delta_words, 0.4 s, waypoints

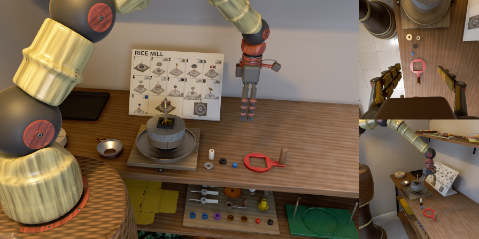R 236 608 1017, 1 100 0, 11 0 99, 105. Base. Camera 840, 1 54 84, 100 -1 0

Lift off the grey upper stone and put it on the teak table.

R left 137 up 39 away 37 tipleft 1 close 27 B500500500
